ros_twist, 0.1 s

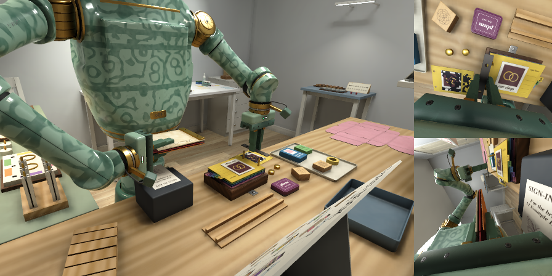R 317 -63 957, -22 98 -3, 0 -4 -100, 12. L 392 220 907, 0 1 -100, -1 -100 -1, 17. Base. Camera 834 -365 1212, -71 60 -36, 64 77 3

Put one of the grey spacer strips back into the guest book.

right_twist: {linear: {x: 0.000, y: 0.000, z: 0.000}, angular: {x: 0.00, y: 0.00, z: 0.00}}
right_gripper: {position: 0.000}
left_twist: {linear: {x: -0.002, y: -0.035, z: -0.025}, angular: {x: -0.05, y: -0.01, z: 0.00}}
left_gripper: {position: 0.000}
cmd_vel: {linear: {x: 0.000, y: 0.000}, angular: {z: 0.00}}
